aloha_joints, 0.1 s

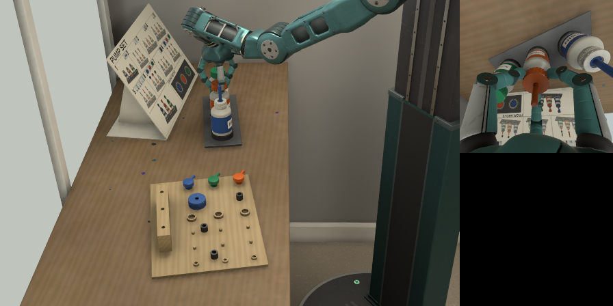R joints 64 48 51 -42 -106 -82, 245 -511 131, -1 -5 -100, 99 16 -2, 41, tips 0 -30 151, 25 14 152, -25 14 152. Torso joints 779. Base. Camera 1084 1072 1094, -40 -73 -56, -86 51 -5
[1.120, 0.846, 0.882, -0.726, -1.842, -1.425, 0.28, 0.000, -0.030, 0.151, 0.025, 0.014, 0.152, -0.025, 0.014, 0.152, 0.779, 0.000, 0.000, 0.000]

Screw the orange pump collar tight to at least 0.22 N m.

[1.118, 0.809, 0.962, -0.735, -1.818, -1.516, 0.29, 0.000, -0.030, 0.151, 0.026, 0.015, 0.152, -0.026, 0.014, 0.152, 0.779, 0.000, 0.000, 0.000]
